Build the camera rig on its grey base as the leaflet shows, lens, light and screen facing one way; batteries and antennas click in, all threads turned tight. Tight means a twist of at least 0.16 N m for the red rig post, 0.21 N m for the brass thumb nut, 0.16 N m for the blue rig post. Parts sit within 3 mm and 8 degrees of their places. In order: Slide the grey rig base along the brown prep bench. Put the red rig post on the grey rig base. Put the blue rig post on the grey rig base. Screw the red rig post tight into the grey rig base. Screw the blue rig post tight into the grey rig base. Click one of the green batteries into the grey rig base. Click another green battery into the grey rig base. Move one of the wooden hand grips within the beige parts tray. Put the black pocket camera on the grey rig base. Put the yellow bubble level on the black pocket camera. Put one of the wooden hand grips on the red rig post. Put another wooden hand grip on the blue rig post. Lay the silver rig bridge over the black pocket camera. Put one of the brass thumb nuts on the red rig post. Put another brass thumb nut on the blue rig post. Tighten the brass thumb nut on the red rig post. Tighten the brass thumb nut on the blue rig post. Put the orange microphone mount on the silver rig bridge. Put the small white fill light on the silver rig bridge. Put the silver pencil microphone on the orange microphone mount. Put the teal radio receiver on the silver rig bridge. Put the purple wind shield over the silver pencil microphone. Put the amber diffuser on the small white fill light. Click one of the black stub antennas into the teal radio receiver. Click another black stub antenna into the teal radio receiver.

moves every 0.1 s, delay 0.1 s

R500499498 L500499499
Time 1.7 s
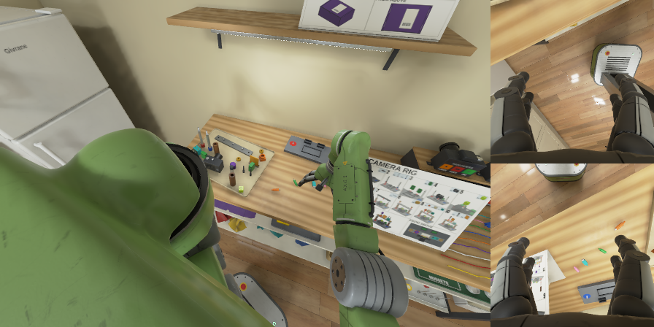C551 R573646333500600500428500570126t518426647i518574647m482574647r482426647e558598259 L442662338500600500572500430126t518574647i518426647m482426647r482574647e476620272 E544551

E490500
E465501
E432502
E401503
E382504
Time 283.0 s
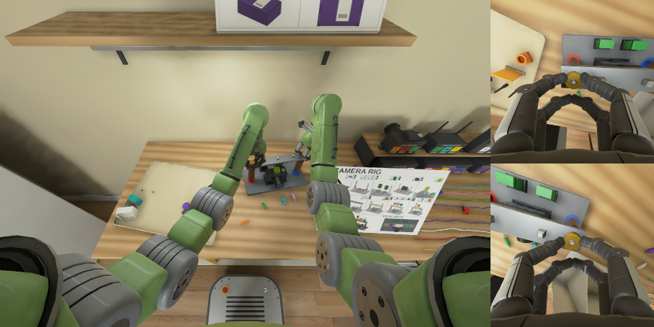C552 R571649376501600499587499549019t518483646i518518646m482505641r482495642e560614304 L510649364498600502598501521017t520518646i518485645m482495642r482505641e479614297 E500552

R499497498500500500500t500509497i500486496m500491496r500509496 L499499497t500493497i500510496m500506497r500494497
Rt500499500i500500501m500500501r500500501 Lt500501500i500501500m500499500r500501500
Rt500499500i500501500m500501500r500499500 Lt500501500i500499500
Rt500499499i500501499m500501499r500499499 L499499497t500501500i500499500m500499500r500501500
Rt500499499i500501499m500501499r500499499 Lt500501500i500498500m500498500r500502500
R499497499500496500500t500495500i500504500m500507501r500493501 L500498498500497500500t499505500i500495500m500492501r500508501
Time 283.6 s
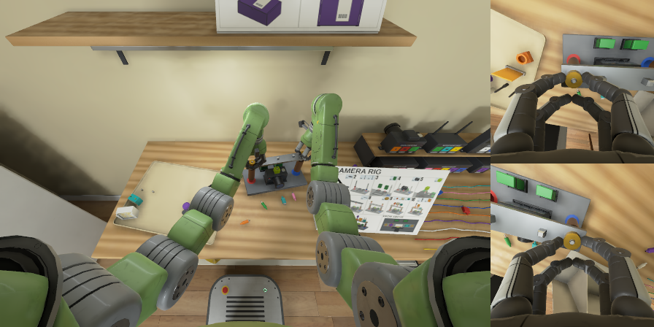C552 R571649376501600499587499549025t518480646i518521646m482507642r482493642e560614304 L510649364498600502598501522024t520522647i518482646m482492642r482507642e479613297 E500552

R501491500500481500500t500493501i500505500m500512503r500487503 L502493499500481500500t499506500i500493500m500488503r500513503
R503487502500464500500t500496501i500504500m500514504r500486503e502481502 L504488501500463500500m500487503r500514503e502493503
R504490503500453500500t500500501i500501500m500511503r500489503 L505490502500454500500t499500500m500490503r500511503
R503496505500448500500m500507502 L505496504500451500500
R502499506500447500500t500501500m500504501r500496501 L504499505500449500500m500497501
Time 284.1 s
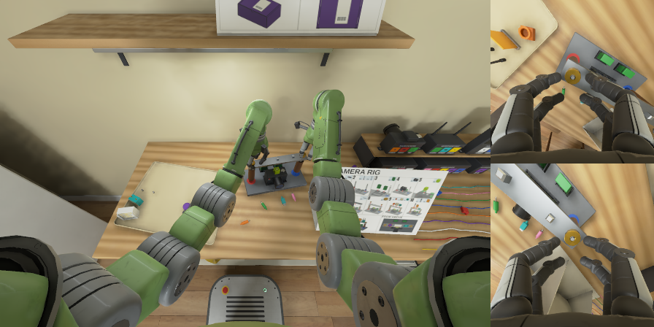C552 R573646379502600500527500596033t518476647i518524647m482523646r482477646e561608306 L513647366498600500556502583034t518526647i518475646m482477646r482523646e481609300 E500552

R501498507501447500500 L502499506500449500500m500498501r500502501
R498499506501447500500 L500499506500449500500
R497498506500447500500 L499499506500449500500
R495498506500447500500 L498498506500449500500
R494499505500446500500 L496498506501449500500
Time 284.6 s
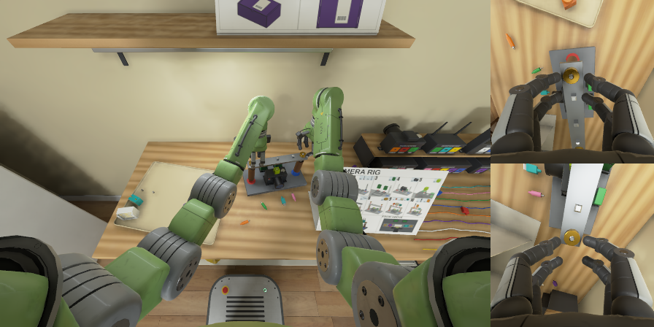C552 R572646382501600501440500580033t518476647i518524647m482524646r482476646e561603307 L513647369498600498472502596034t518525647i518475646m482476647r482524647e482602303 E500552

R493499503500446500500 L494499505501449500500
R492498502501447500500 L493499505500449500500
R491499500501447500500 L493499503500449500500
R490499499500447500500 L492499502500449500500
R490498497500447500500 L491499500500449500500
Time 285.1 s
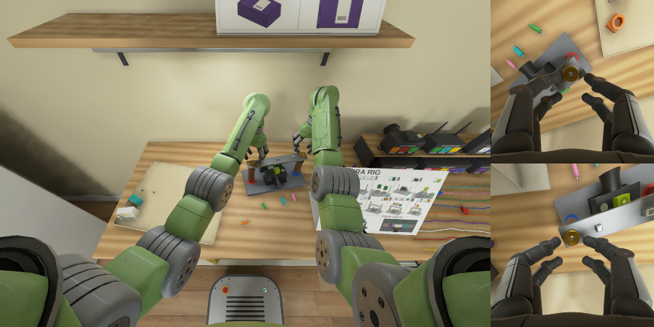C552 R568646384499600501400499491033t518476647i518524647m482524646r482476646e559598307 L510647372500600497405501531034t518525647i518475646m482476647r482524647e479596303 E500552

R492498496500447500500 L491499499500449500500
R492499494500446500500 L491499498500449500500
R493499493501447500500e498497499 L492499496500449500500e494499496
R495499492500447500500 L492500494500449500500
R497500491501449503500 L493500494500450500500e495506495
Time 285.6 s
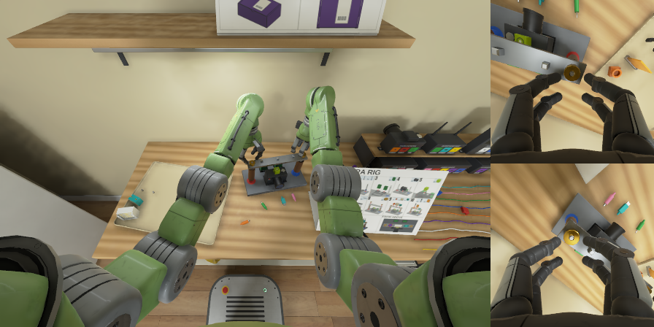C552 R565646381498600500464499407033t518476647i518524647m482524646r482476646e558595305 L506647371502600499427501431034t518525647i518475646m482476647r482524647e476594301 E500552

R501503493506462522500 L494505493500451500500
R505506495507479538500 L496509493500457500500
R506503497505491529500 L499507495500474500500
hold
R500498499501500502500
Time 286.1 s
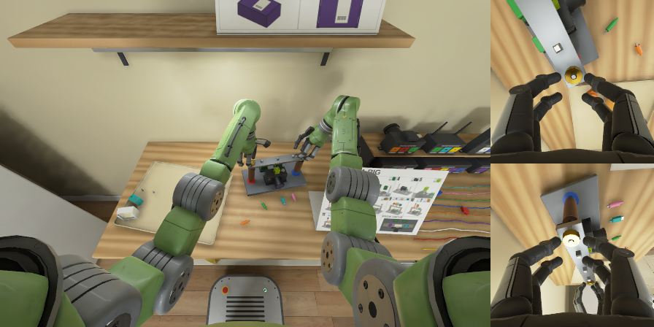C552 R564648380460592502493499400033t518476647i518524647m482524646r482476646e568597304 L504650370502600501470501404034t518525647i518475646m482476647r482524647e474596297 E500552

hold
hold
L498499498500500500500
R500500499
R499500499
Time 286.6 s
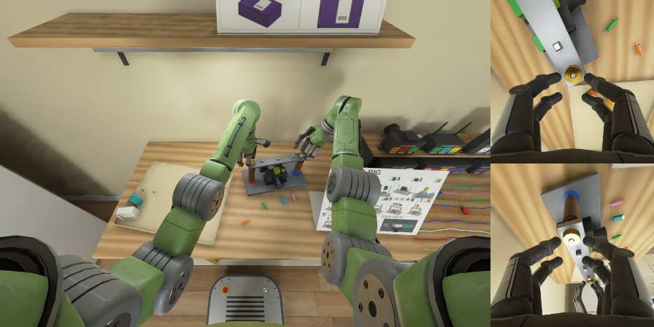C552 R565648380460592503493500400033t518476647i518524647m482524646r482476646e569597304 L505650370502600501470501405034t518525647i518475646m482476647r482524647e475596297 E500552

hold
L499499499
hold
hold
R499499499t500505500i500495500m500496500r500505500 L499500499t500494500i500505501m500506500r500495500
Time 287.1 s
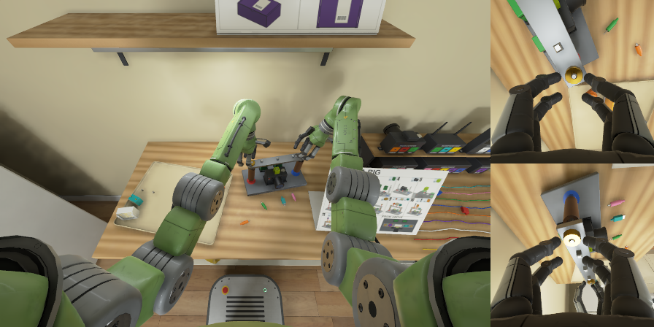C552 R565648380460592503493500400033t518476647i518524646m482524646r482476646e569597304 L505650370502600500470501405034t518525647i518475646m482476647r482524647e475596297 E500552

R500500499r500510500 L499501499i500510501
Rt500505500i500495500m500495500r500506500 Lt500494500i500510500r500495500
R499500498t500505500i500495500m500495500r500505500 Lt500500499i500506500m500506500r500495500
Rt501500500i500499500m500496500r500503500 L499500499i500502499r500495500
R499500499500504500500m500495500 Lt500491497i500511496m500509497r500491497
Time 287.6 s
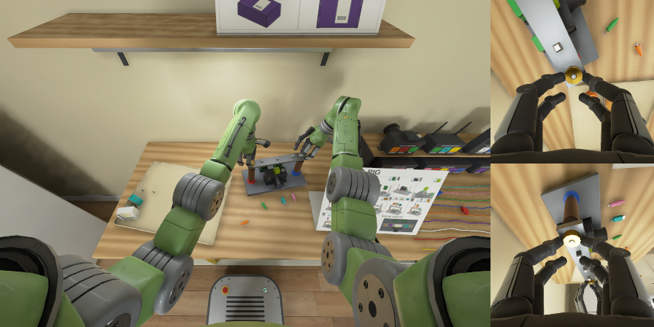C552 R565648380460592503493500400023t518480647i518520647m482518646r482484646e569597304 L505650370502600500470501405024t518523647i518482647m482484647r482517647e475596298 E500552

R499500501500523500500t500513495i500482493m500484494r500516494 L500500499500503500500t500477491i500528486m500525487r500475488
R499500502499542499500t500526488i500465482m500468483r500532482 L500499499500506500500t500466483i500542473m500538474r500462475
R499500503495548492500t500534481i500454470m500460472r500541471 L500499500500507500500t500464480i500545468m500535474r500465475
R498501504489547485500i500456471m500470478r500531477 L500499500501508500500i500546468m500531478r500469478
R499502506482546483500t500533482i500457473m500471480r500530479 L501498500501508499500t501467482m500530479r500470479
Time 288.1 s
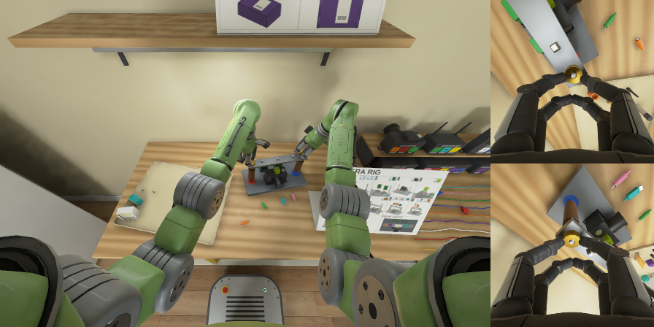C552 R566649383484598516425499433019t518482646i518517646m482505642r482496641e563606298 L504650370502600500459501409017t518517645i518485646m482496641r482505641e475596298 E500552

R500503506478546485500t500532483i500458474m500472481r500528481 L502498500500507499500
R503501503484549491500t500531484i500459475m500472482 L502498500500507499500
R505499500494552497500m500473483r500527482 L503498499500508500500
R506499498499554500500t500530484i500460476 L503498498500508500500
R507499496500554500500i500461477m500474483r500526483 L503498498500507499500
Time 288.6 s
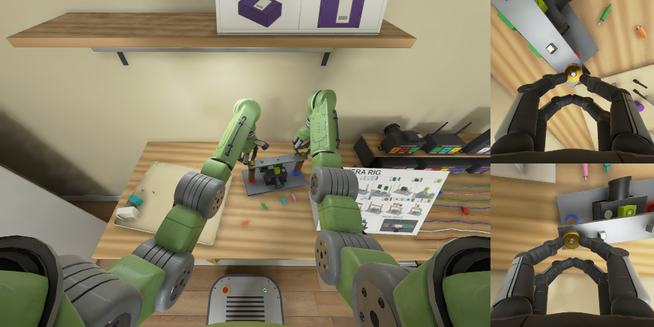C552 R570650384500600502403500523019t518482646i518517646m482506642r482496642e560601307 L504650371502600500447501415016t519517645i518485646m482496641r482505641e475596299 E500552

R506498495500554500500 L503498498500507499500
R505499493500554501500 L503498498500508499500t500469483i500544470
R503499492500554501500 L504498498500508499500
R502498491500555500500 L504498497500508500500t499470484m500529480r500471480
R500498491500555500500e500506500 L504498497501508500500
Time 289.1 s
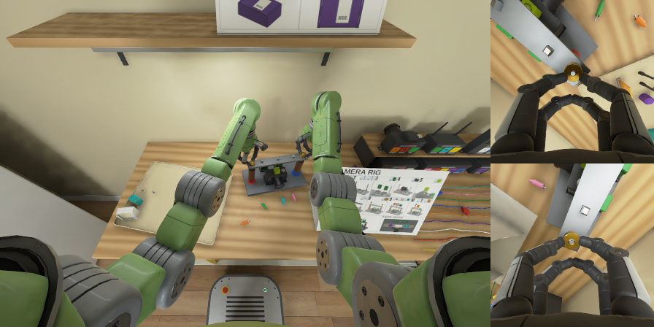C552 R573650381502600501468499595019t517482646i518517646m482506642r482496642e561607306 L505650371501600500437501423015t519517645i518485646m482496641r482505641e476596299 E500552

R499498490500554501500e500504499 L504498497500509499500
R497498490500554501500t502530485i499462478m500474484 L504498497500509499500i500543471r500471481
R496498491500555501500 L505499496500509499500
R495498491500555501500 L505498495500509499500t502482490i500529480m500527483r500473483
R495498492500552500500i499462478r500525484 L504499495499508499500t501490496i500523487m500521489r500479489
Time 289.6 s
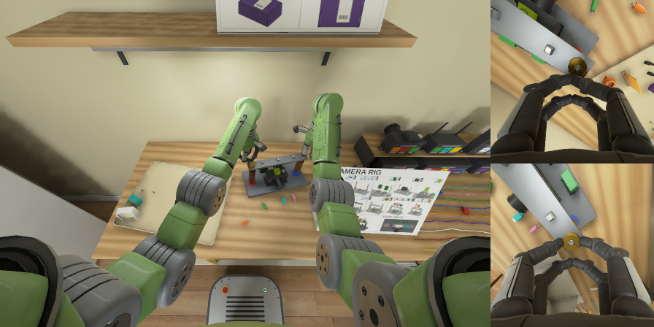C552 R571650377501600500563500578017t519484646i518517646m482506642r482496642e561611303 L506650372502600500426502433000t518502640i518496642m482496641r482505642e476597299 E500552

R499498494500533499500t500527486i498463479m500476485r500524485 Lt501497500i500515493m500513495r500487495
R503499494500513500500t499522489i498467482m500478487r500522487 L502500495500502500500t501500502i500510496m500508497r500492497
R505499494t499513494i498476488m500483491r500517491 Lt501502503i500504498m500504499r500495499
Rt499510496i499481491m500488494r500513494 Lt500504503i500501499m500501500r500498500
Rt499508497i499484493m500491496r500509496 Lt500510504i500491502m500491503r500508503
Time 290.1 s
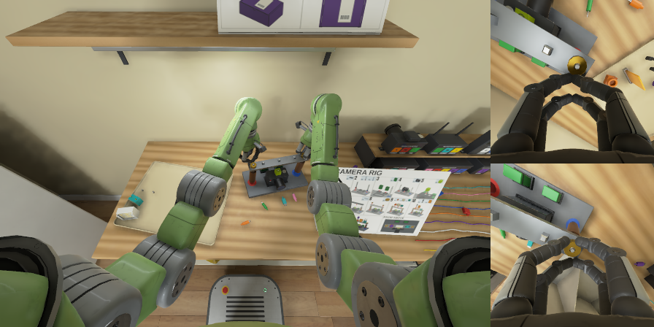C552 R571649376501600500577500564007t520489645i518512645m482506642r482495642e561612303 L506650371503600499424502435000t518505643i518493645m482494643r482507644e477597299 E500552

Rt499506497i499488495m500494497r500506497 Lt500507504i500494502m500493503r500506503
Rt500503499i499494498m500497499r500503499 L501499497t501513503i500489501m500489502r500511502
R505499495t500501500i500499500m500499500r500501500 Lt501520503i500484501m500487501r500513501
Rt500500499i500501500m500500499r500499500 Lt501523502i500482500m500488500r500512500
Ri500501499m500501499 L501499496t501519501i500488500
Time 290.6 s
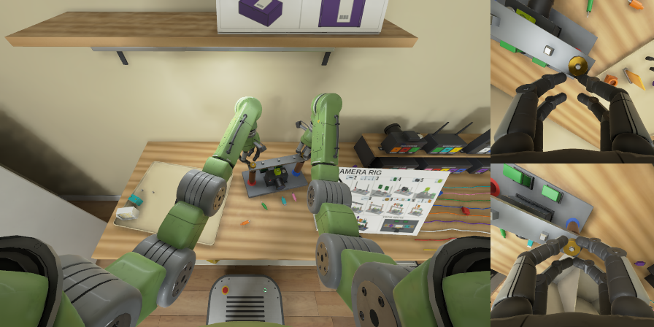C552 R571649376500600500577500564012t520487646i518515646m482507643r482494643e561612303 L506650371503600499424501435031t518524647i518477646m482479646r482521646e477596299 E500552

Rt499499499i500500499m500502499r500498499 Lt500508500i500497500m500496500
R503499495500500499500t499498500i500501499m500503500r500497500 Lt500497500
R504499498500487499500t499492501i500506500m500511503r500487502 L499499497500486500500t500493500i500503501
R505500501500466500500t498490501i500507500m500513503r500486503 L496499495500466500500i500502500
R504500502500467500500t498491500i500508500m500512503r500487503 L496500494500467500500t500496500
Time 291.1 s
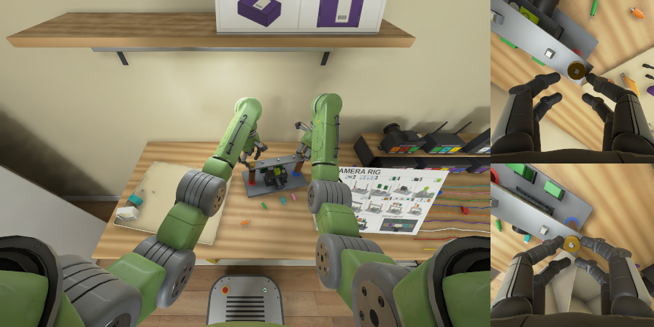C552 R572650377501600500554500584031t519476646i518523646m482518645r482482645e560611304 L505650371503600500447501415035t519526647i518475647m482476646r482525646e475596299 E500552

R501498501500484500500t499496501i500503501m500508502r500492502 L498500497500484500500
Rt500501500
Rr500497501
Ri500499500
Rm500501500 Lt500497499
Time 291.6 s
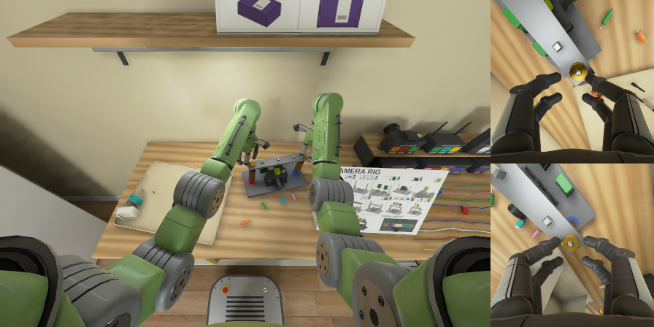C552 R572649378501600500547500588034t518475646i518525647m482524646r482476647e561611305 L505650371503600500454501411035t519526647i518475646m482476646r482525646e475595299 E500552

L499498498
L499493498
L500489498t500497499e501497502
L501492495e501500500
L501498492t499500500
L500505493t500501500
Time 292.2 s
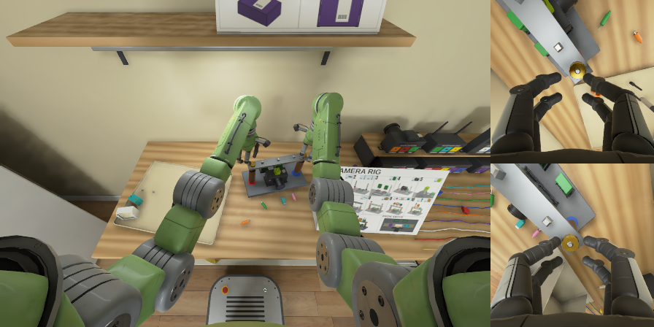C552 R572649378501600500548500588034t518475646i518525647m482524646r482476647e561610305 L505647369503600500454501411032t518523646i518475646m482476646r482525646e475595297 E500552

R499499498 L499509496
L499507499
hold
hold
L499499498
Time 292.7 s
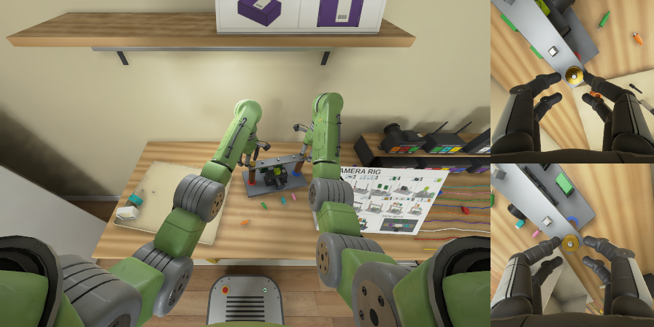C552 R572649378501600500548500588034t518475646i518525647m482524646r482476647e561610305 L506649368503600500454501411033t519524646i518475646m482476646r482525646e475596297 E500552

Rt500503500i500497500m500497500r500504500 Lt500498500i500503500m500502500r500497500
R500500496t500508500i500491500m500491500r500510500 L499500498t500492500i500508500m500508500r500492500
R500501495t500511500i500488500m500488500r500513500 L499501499t500489500i500511500m500511500r500489500
Ri500488500m500489500r500511500 Lt500498500i500512500m500511500r500489500
Rt500508496i500486494m500489495r500512494 Lt500493497i500509496m500508497r500492497
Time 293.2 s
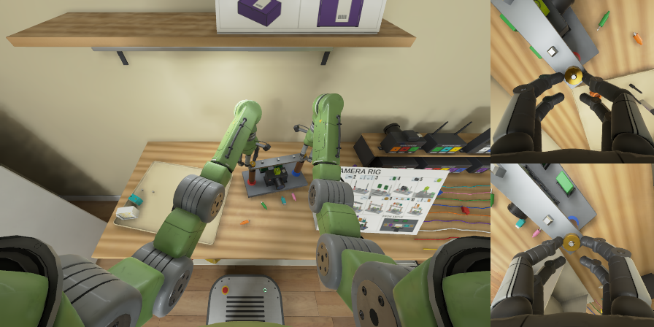C552 R572649377501600500548499588023t518481647i518520648m482516647r482485647e561611304 L506650369503600500454501411023t519520647i518481647m482483646r482517646e475597297 E500552

Rt500520489i500468482m500475485r500526484 Lt500481491i500527486m500522488r500477488
Rt500531481i500455468m500464473r500536472 Lt500468483i500540473m500534476r500465476
Ri500457471m500470478r500529478 L500500498t500469484i500538476m500528481r500471481
R500498497500502499500t500533482i500456471m500469479r500531479 L500499498500502500500t500467482i500540473m500528481r500472480
R500498496500512499500t500532482i500456471r500530479 L502499500501512500500t500468483r500473481
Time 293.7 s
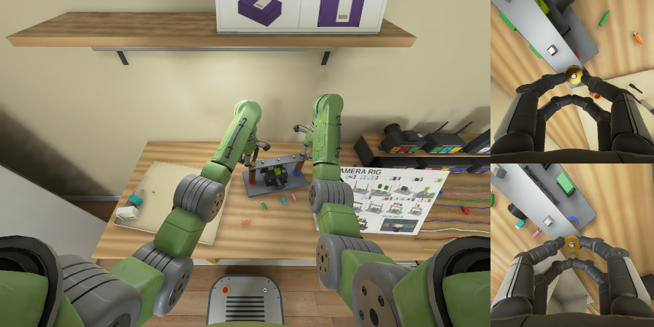C552 R572650377501600500548500588018t518483645i518517645m482506641r482496640e561611304 L506650368502600500453501412018t519518645i518484645m482495640r482505641e475597297 E500552

R499498495500521500500 L503499501501521500500t500469483i500541473
R500498495500525500500 L504499501500524500500
R500498494500524500500 L505499500500523500500
R502498494500515500500 L504499498501515499500
Rt500514492i500468478m500468478r500532478 Lt500478488i500529481m500531480r500469479
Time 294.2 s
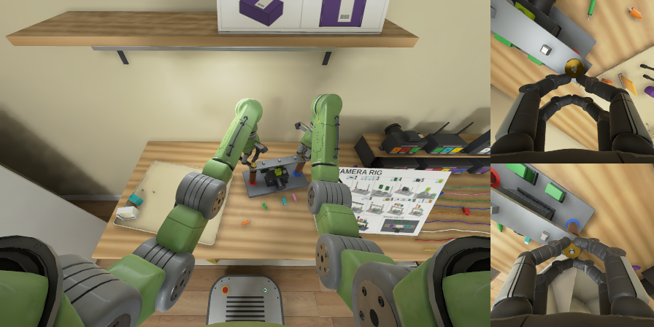C553 R572649375501600499576499566000t519500638i518506642m482506641r482497641e561613302 L507650369502600499425501433000t518507641i518498639m482495640r482505641e477597298 E500552

L504499494500501500500
Rt499487509i500509505m500506505r500492506 Lt500508505i500490507m500491506r500508506
Rt499487508i500504503m500505504r500494504 Lt500505504i500492506m500494505r500506505
Rt499498502i500486494m500487495r500512495 Lt500503504r500505504
Rt499504498i500476487m500478488r500519489 L503502496t501509503i500488503m500491502r500509502
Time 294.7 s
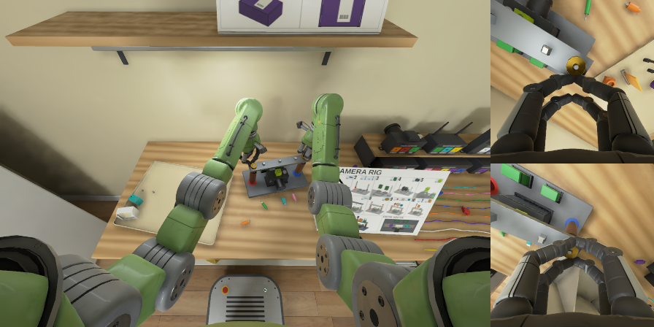C552 R572649376501600500577499564000t520498641i518510646m482509645r482494644e561612303 L507649370502600499424501435000t517509644i518493644m482491645r482509645e477597298 E500552

Rt499497500i500487492m500489493r500510494 L502502496t502517503i500480502m500487501r500513501
Rt499485505i500505499m500506500r500492501 L502502495t502521502i500477501m500486500r500514500
Rt499477507i500519503m500517503r500481503 Lt502521502i500478501
R502500494t499475507i500520503m500517503r500480503 Lt501515501i500485501m500495500r500505500
Rt499475506 L500498497t500499500i500497501
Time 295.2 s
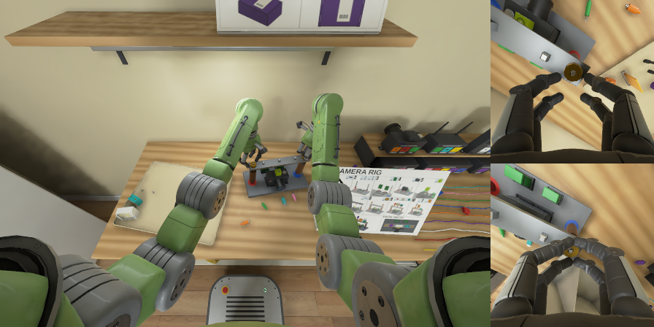C552 R571649376501600500577500564019t519484644i518519646m482518646r482482645e560612303 L507650369502600499424501435048t519532647i518468646m482476646r482524646e476597298 E500552

Rt498481503i500506501r500493501 Lt499494499i500506500
Rt499497501 Lt499492500i500508500
R499500501500495499500t500504499 L498500500500495500500i500506500
R501499503500477499500t500507499 L496499497500477500500t500498500
R502498503500463500500 L495499494500463500500i500502500
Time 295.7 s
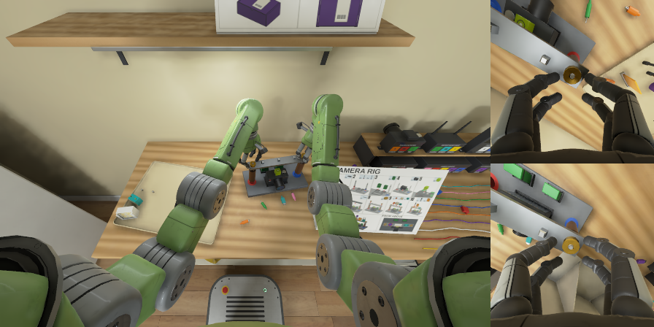C552 R572650376501600499572500570037t518472647i518525647m482524646r482475646e560612304 L506650369502600499429501429035t518525647i518474647m482475646r482525647e476596298 E500552

R501498500500474500500 L497499495500474500500
Rt500501500 L498498497
R500498498501499500500 L499499498
hold
hold
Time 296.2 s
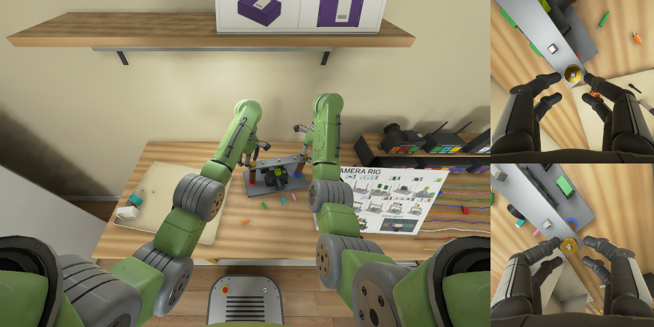C552 R573649377501600500547499588034t518475646i518525647m482524646r482475646e561611304 L506649368502600500454501411033t518525647i518475647m482475646r482525647e475596297 E500552

R499494499 L499499499
R499488498
R501490494
R503497491
R502505493
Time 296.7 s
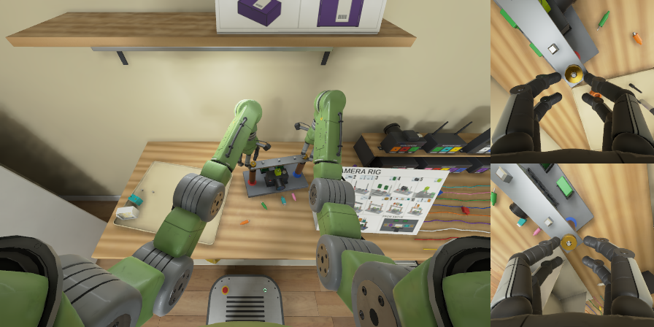C552 R574646375501600500547499588034t518475646i518525647m482524646r482475646e561610303 L506649368502600500454501411033t518525647i518475647m482475646r482525647e475596297 E500552

R500509496
R499507498
hold
hold
hold
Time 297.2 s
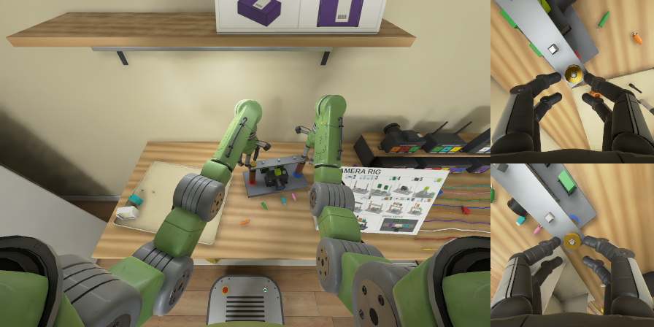C552 R574649375501600500547499588034t518475646i518525647m482524646r482475646e561612302 L506649368502600500453501411033t518525647i518475647m482475646r482525647e475596297 E500552

R499500498t500502500i500497500m500498500r500502500 L500500497t500497500i500503500m500502500r500497500
Rt500508500i500491500m500492500r500508500 L501501497t500492500i500509500m500508500r500492500
R499500499t500511500i500488500m500489500r500512500 Lt500488500i500512500m500512500r500488500
Rt500511500i500488500m500488500r500512500 L500500499t500489500i500512500m500512500r500488500
Rt500505498i500490496m500493497r500507497 Lt500494497i500509496m500507497r500492497
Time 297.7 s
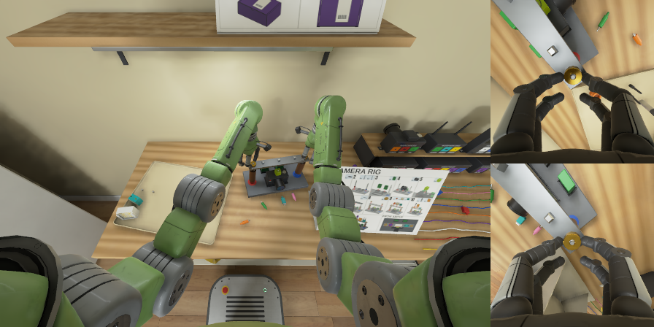C552 R574649375501600500547499588024t518481647i518520648m482517647r482483647e561612303 L506649368502600500453501412023t518520648i518481648m482483647r482517647e475596297 E500552

Rt500518491i500471485m500478488r500521488e499490500 Lt500481490i500527485m500521488r500478487
Rt500529482i500456471m500466476r500533476e499490500 Lt500470481i500542471m500533476r500466475
R499500498499502500500t500532481i500455470m500468477r500532477 L500500499500501500500t500469483i500541474m500529480r500471480
R499499497500511500500t500532483i500456473m500472482r500528482 L501499500501510500500t500469483i500540474
R499499495500520500500t500526488i500463480m500479489r500521489e499498499 L502499501501520499500t500469483i500542473m500527482r500473482e502507505
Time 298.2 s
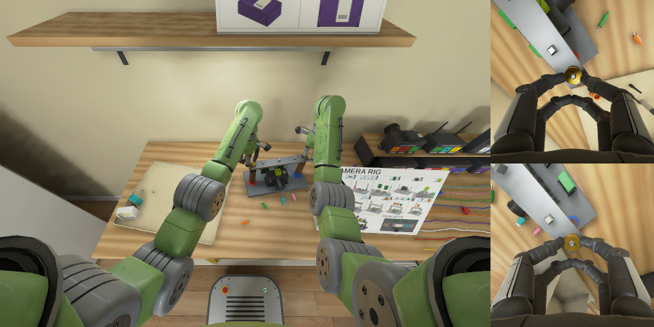C552 R573650375501600500553500585019t518483645i518518646m482504641r482495640e561612302 L506650368502600500448501415018t518517645i518484645m482495640r482504640e476596297 E500552

R499499494500524500500t500528485i500459476m500475485r500525485e499498498 L504499501500525499500
R499499494500524500500t501530484i500455472m500472481r500529481 L505499500500524500500
R500499495500516500500t501532482i500453469m500470478r500531478 L504499498501515500500
L504499496
L506498494500502499500t501475485i500535475m500531479r500470479
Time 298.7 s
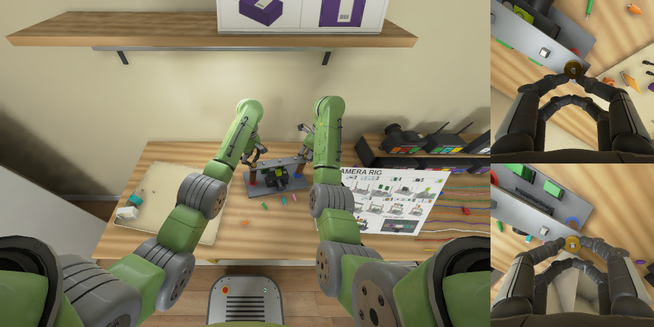C552 R572650373501600499576500565019t517483646i518518646m482505641r482495641e561612300 L507650369502600500425501434000t517501638i518496641m482495641r482504640e477598298 E500552

Rr500530479 Lt501484492i500532477m500532479r500469479
L501499498500500500500t501513508i500490505m500492506r500508506
Lt501511509m500495506r500506506
L501500497t501507505i500504499m500502501r500498501
Lt501492496i500528485m500524487r500477487
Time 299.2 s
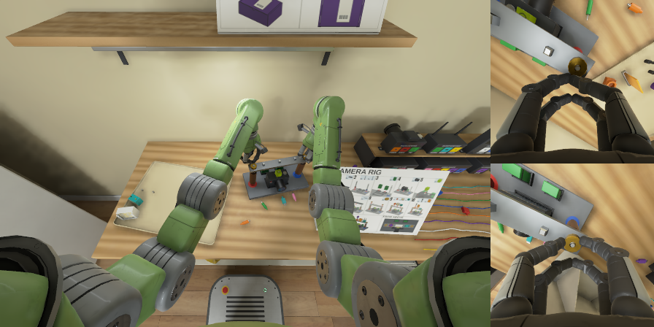C552 R572650373501600499576500565019t517483646i518518646m482505641r482495641e561612301 L507649370502600500425502434000t517503642i518489646m482491646r482508646e476598299 E500552

Lt501479487i500543470m500539471r500461471
Lt501478485i500541469m500538470r500462470
Rm500471478r500529479 Lt501479486i500539470m500536472r500464472
Rm500472478r500528479 L500499498500500500500t501480486i500538470
Ri500454470 Lt501482487m500535472r500466472
Rm500473479 Lt501482486i500537470m500534472
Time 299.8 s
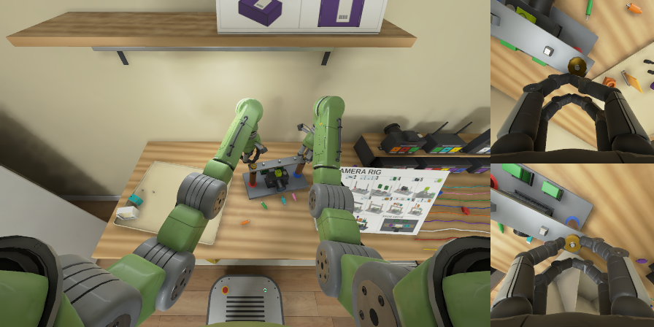C552 R572650373501600499576500565019t517483646i518518646m482505641r482495641e561612301 L507649370502600500425502434000t517502640i518494644m482495643r482504643e476598299 E500552

Rm500474479r500527479 Lt501483486i500536470r500467472
Rr500526479 L500499498m500533472r500468472
Rm500475480r500525480 Lt501484487i500534472m500532473r500469473
Rr500524480 Lt501484487m500531473
Rm500477481r500523481 Lt501485487i500532473m500530474r500470475
Rr500522482 Lt500487489i500530475m500529475r500471476
Rt501519492i500471487m500490492r500510492 Lt500490491i500526478m500526479r500475479
Rt500502500i500497500m500506501r500494501 Lt500504500i500509493m500509493r500492493
Rt500499500i500501500m500509502r500492502 Lt500522506i500483504m500484504r500517504
